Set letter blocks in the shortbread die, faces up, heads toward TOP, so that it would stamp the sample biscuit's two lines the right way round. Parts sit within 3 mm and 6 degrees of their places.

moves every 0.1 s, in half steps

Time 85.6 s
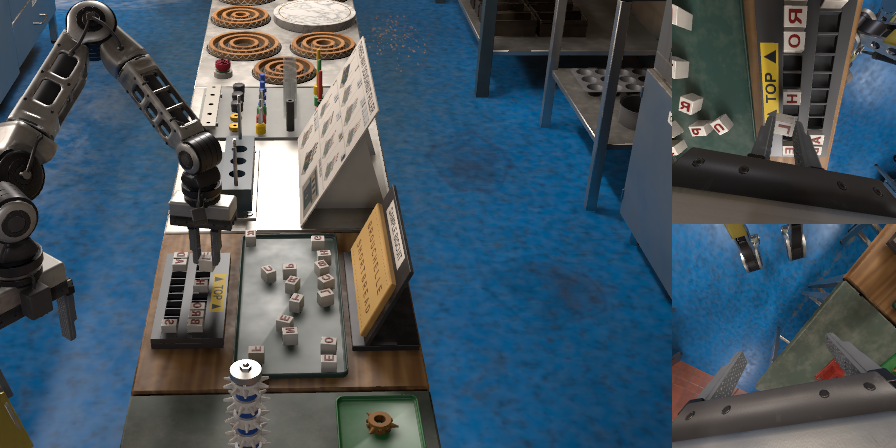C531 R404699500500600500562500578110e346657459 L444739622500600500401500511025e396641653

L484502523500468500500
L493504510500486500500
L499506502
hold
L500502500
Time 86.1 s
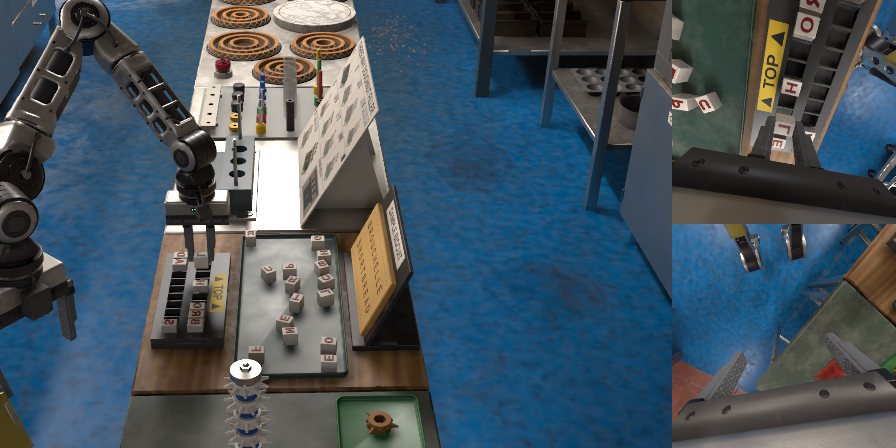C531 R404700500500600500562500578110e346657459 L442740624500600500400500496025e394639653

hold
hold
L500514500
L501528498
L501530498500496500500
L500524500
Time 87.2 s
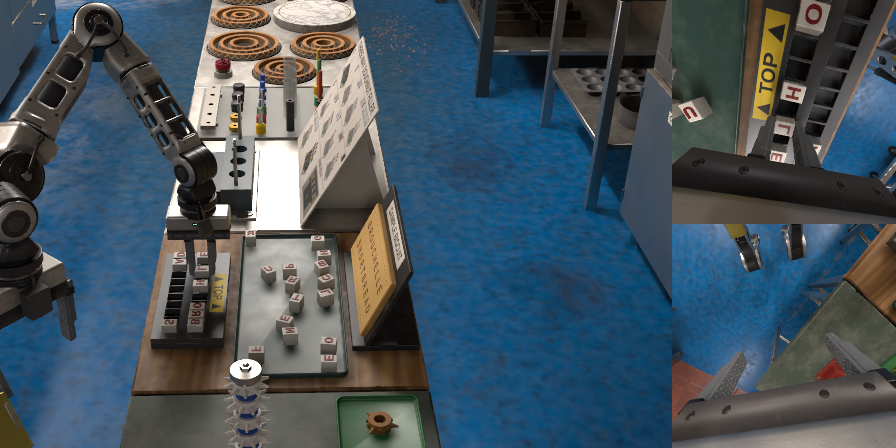C531 R404699500500600500562500578110e346657459 L442748624500600500400500496025e399642653

hold
L500504500500500500510
hold
hold
hold
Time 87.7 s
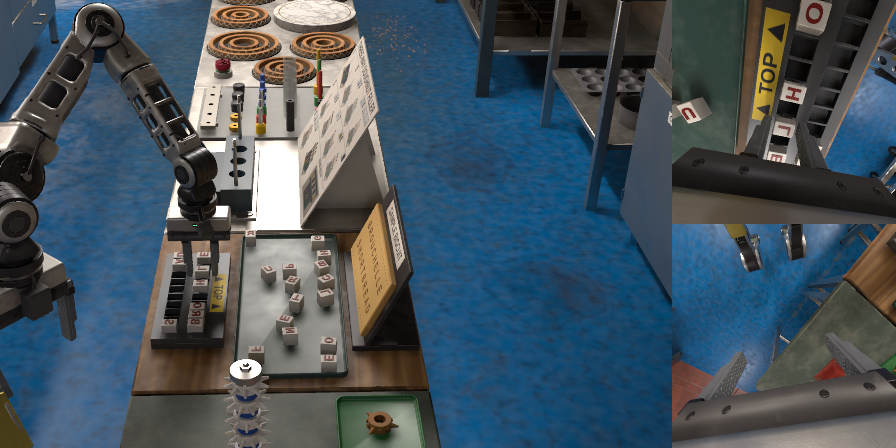C531 R404700500500600500562500578110e346657459 L442748624500600500400500496035e399643653

L500488500
L500468500
L504462501500504500500
L513474502500514500500
L534488504500532500500
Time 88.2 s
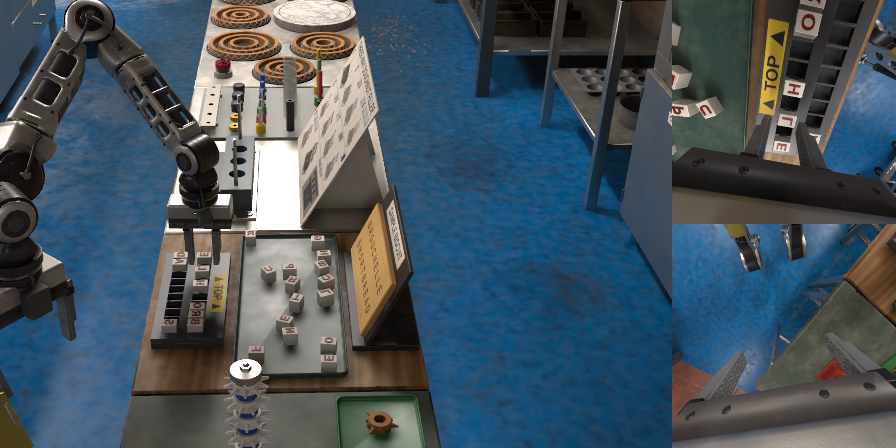C531 R404700500500600500562500578110e346657459 L444742625500600500400500503035e395641653

L554496506500554500500
L572498509500574500500
L585500510502588501500
L588506510502590501500
L581514510500582500500
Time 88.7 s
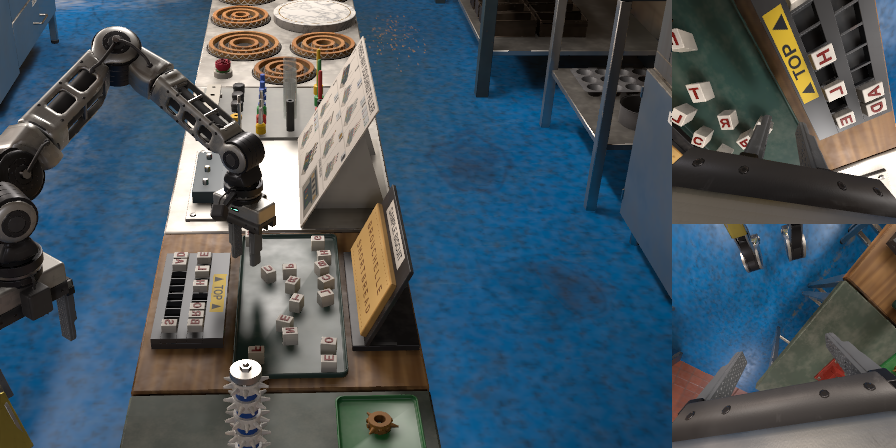C531 R404700500500600500562500578110e346657459 L464742627499600500426500567035e405655657

L563516507501564498500
L541512504501544498500
L522508503501524498500
L509508501500510500500
hold
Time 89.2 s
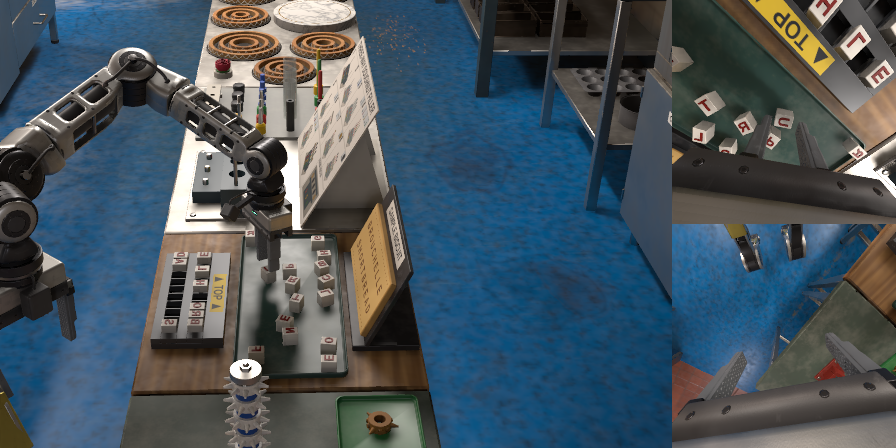C531 R404700500500600500562500578110e346657459 L472745628499600500448500586035e411665657

hold
L500500500
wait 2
L500514500
L500526500
L500526500
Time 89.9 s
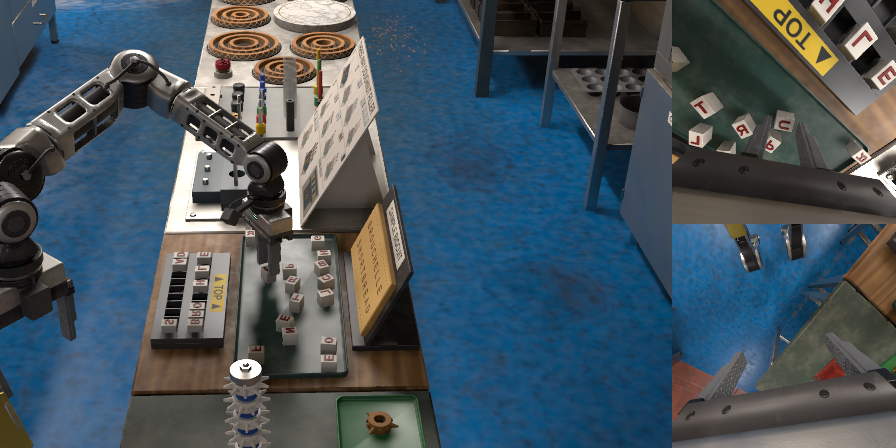C531 R404700500500600500562500578110e346657459 L472748628500600500448500585035e412666657

L500514500501500498465
hold
L500500500500500500500
hold
L500496500
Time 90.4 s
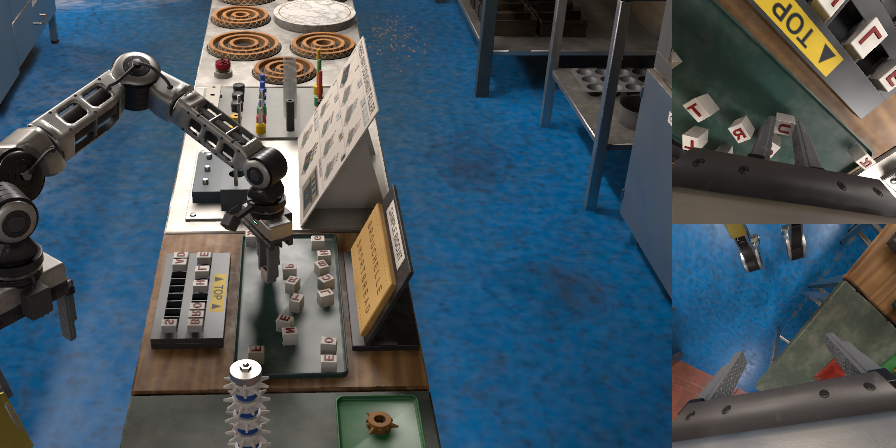C531 R404700500500600500562500578110e346657459 L472750628500600500448500585025e413667657

L498472499
L498448499500502500500
L495446497500512500500
L488460489500526500500
L477478477500550500500
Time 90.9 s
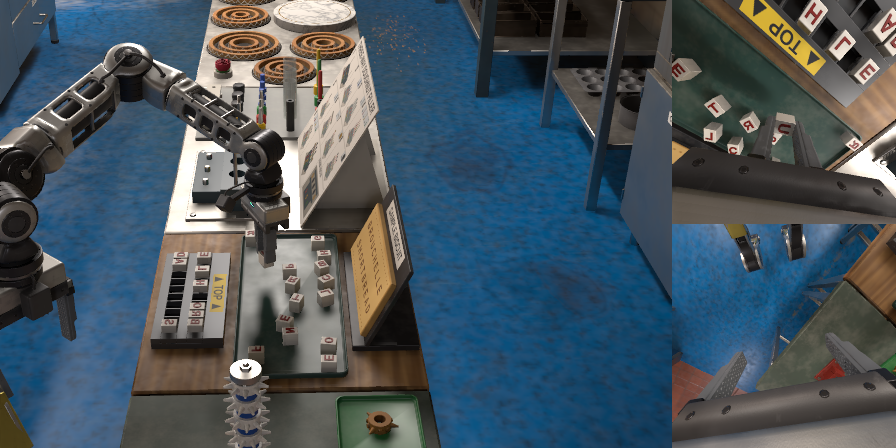C531 R404700500500600500562500578110e346657459 L471740627500600500456500590025e410662657

L463492465500574500500
L454500458500594500500
L448500452502606501500
L445500450502610501500
L446500448500612500500
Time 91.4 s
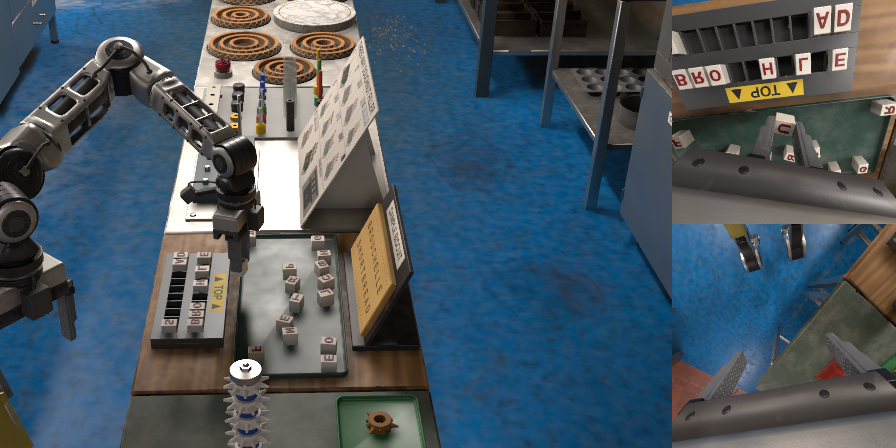C531 R404700500500600500562500578110e346657459 L459738615500600501539499592025e406660659

L445502450499612502500
L447502451501612503500
L451504454502602501500
L458504459500586500500
L469502471500562500500
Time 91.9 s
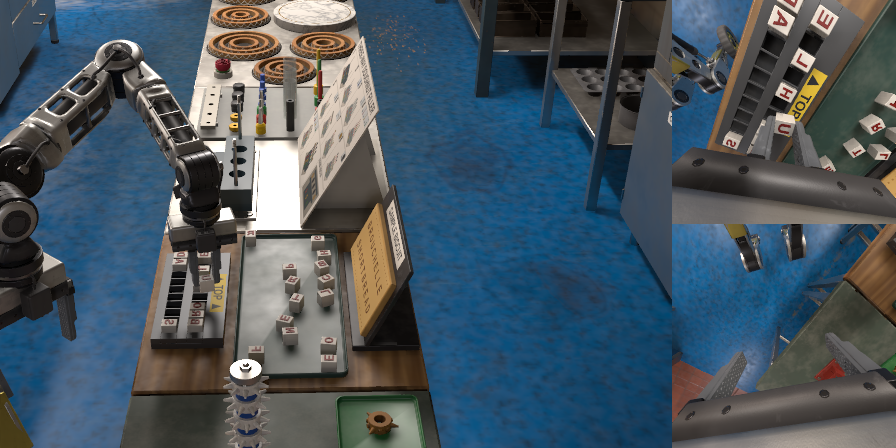C531 R404700500500600500562500578110e346657459 L445739603500600500597500522025e406662660

L483502483500538500500
L493504493499518502500
L497506498
L500504500500500500500
hold
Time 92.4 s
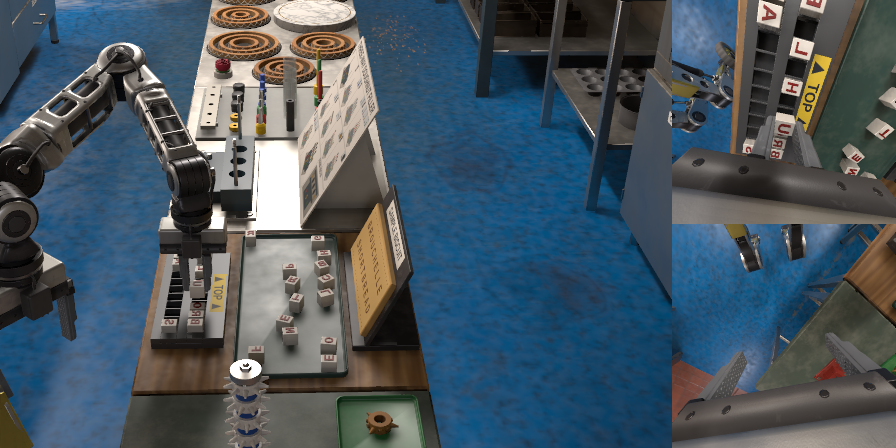C531 R404700500500600500562500578110e346657459 L443740601500600500600500504025e407663659

hold
hold
L500514500
L500528500
L500530500500498500500
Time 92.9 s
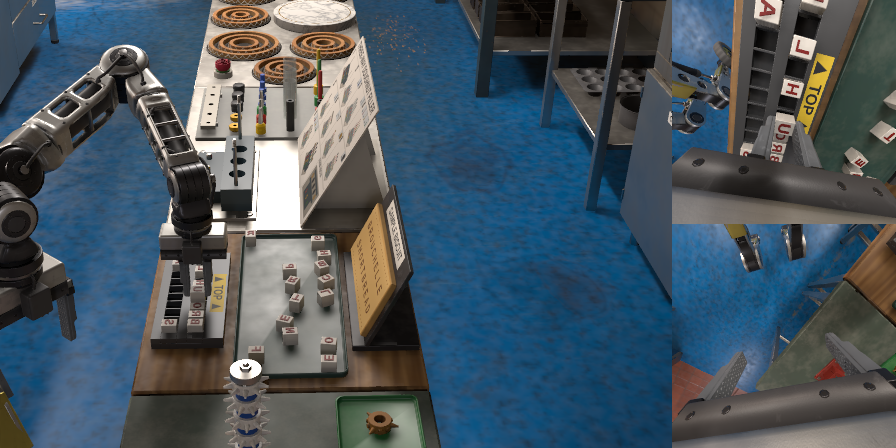C531 R404700500500600500562500578110e346657459 L443744601500600500600500505025e408664659

L500524500500496500500
L500520500500498500500
L500516500500502500500
L500510500500504500500
hold
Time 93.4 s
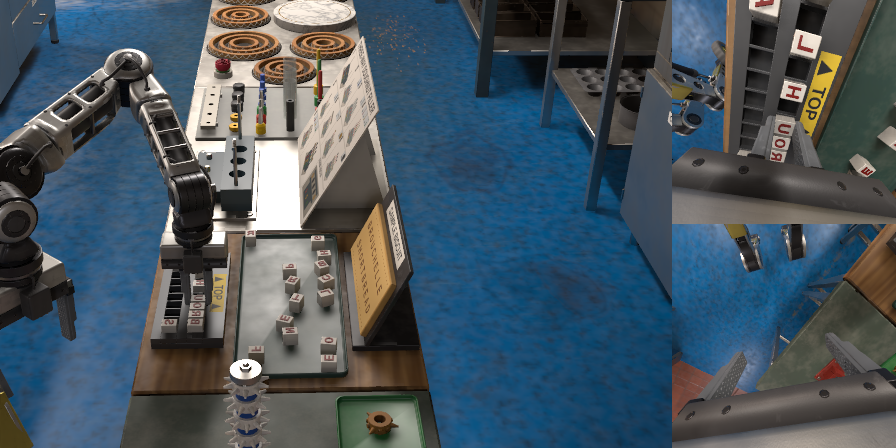C531 R404699500500600500562500578110e346657459 L443748601500600500600500504025e410666659

hold
L500502500500500500510
hold
hold
hold
L500496500
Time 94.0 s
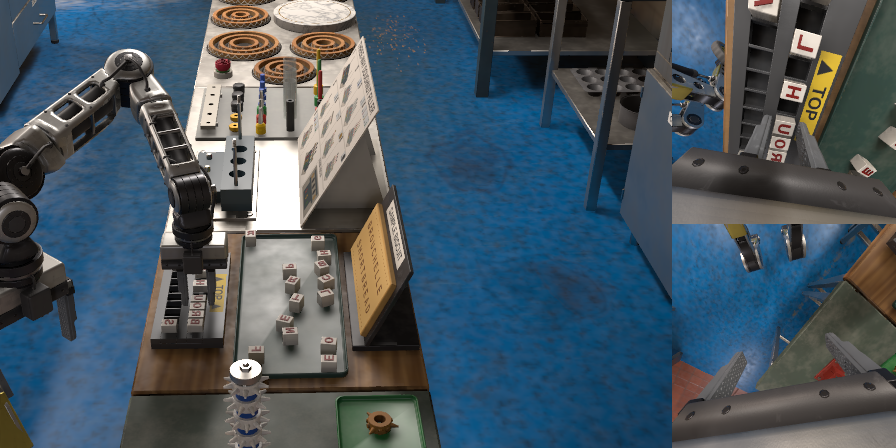C531 R404700500500600500562500578110e346657459 L443748601500600500600500504035e410666659

L499480502
L502464501
L512466496500502500500
L530480492500508500500
L556494483500516500500
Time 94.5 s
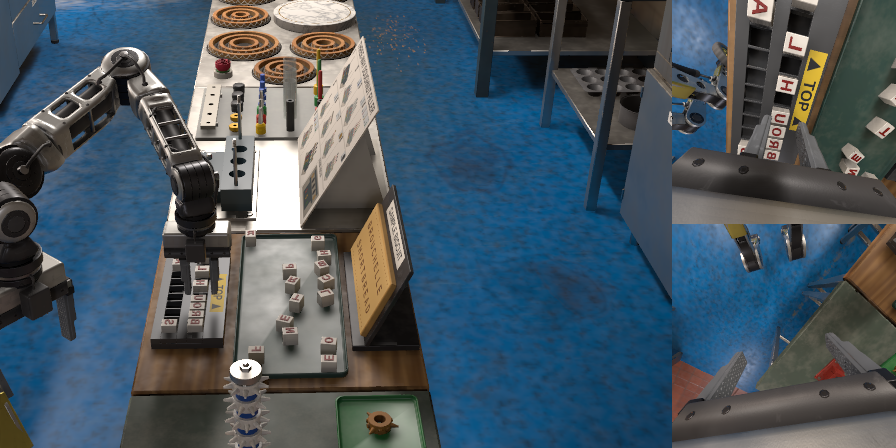C531 R404699500500600500562500578110e346657459 L446741600500600500600500502035e409666659

L580498475500522500500
L604500470500528500500
L615502468501530498500
L608510468501528498500
L592516469501526498500
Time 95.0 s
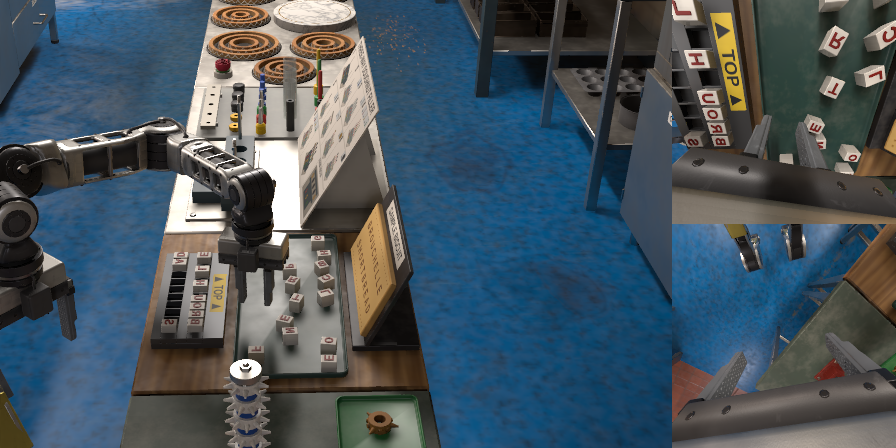C531 R404700500500600500562500578110e346657459 L472742592500600499597500478035e425697647

L566514478501520498500
L542510488501512498500
L522506496501506498500
L508506498
hold
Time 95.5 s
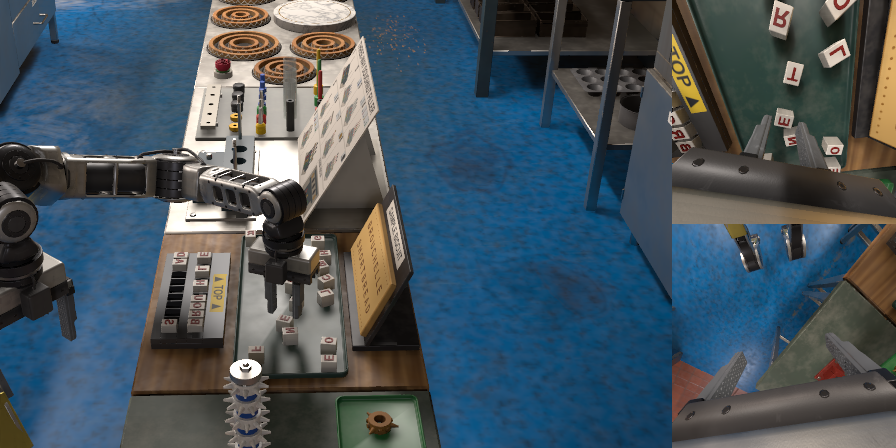C531 R404700500500600500562500578110e346657459 L482745589499600500595501467035e430705637

hold
hold
L500514500
L500526500
L500524500
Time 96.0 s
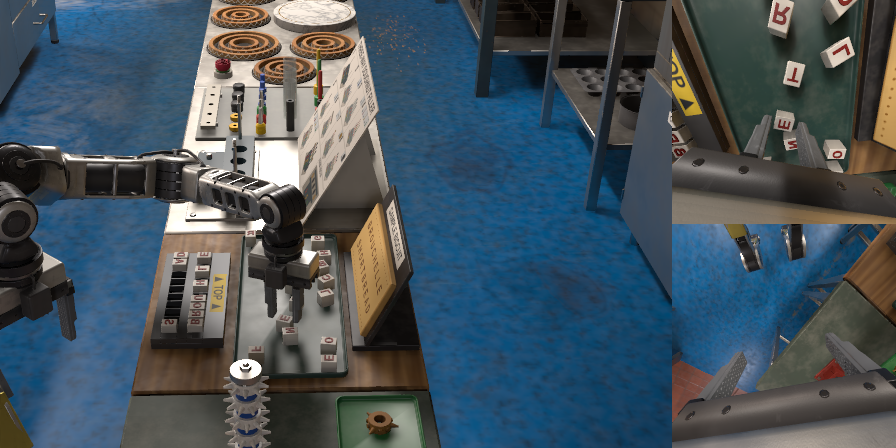C531 R404700500500600500562500578110e346657459 L482748589500600500595500467035e430705638

L500514500
hold
hold
L500500500500500500465
hold
